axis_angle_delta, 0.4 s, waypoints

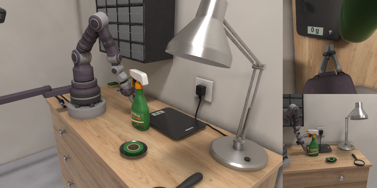R 198 148 763, 30 32 -90, 37 -91 -20, 0. Camera 897 -348 1142, -76 55 -34, 59 80 -2

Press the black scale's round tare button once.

position: 3.6 1.7 1.1; rotation: 0.13 -0.97 -0.18 14.4; gripper: 0.0
